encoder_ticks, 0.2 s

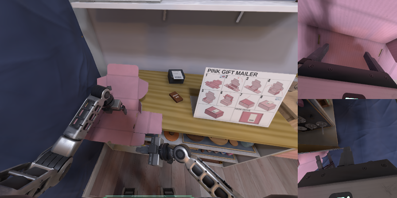R joints -12 21 -37 109 61 -44 111, 259 49 813, 17 87 -46, -99 15 -8, 0. L joints 21 18 -20 95 22 -97 14, 471 202 835, 20 -4 -98, -12 -99 2, 110. Torso joints 473. Base. Head 0 48. Camera 119 0 1345, 67 0 -74, 0 -100 0
1906,2284,1624,3286,2746,1553,3313,0,2282,2249,1821,3131,2299,945,2212,110,473,0,0,2048,2048,2594

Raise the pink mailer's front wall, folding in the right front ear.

1923,2257,1606,3149,2844,1612,3179,0,2297,2234,1809,3074,2284,955,2221,110,473,0,0,2048,2049,2594
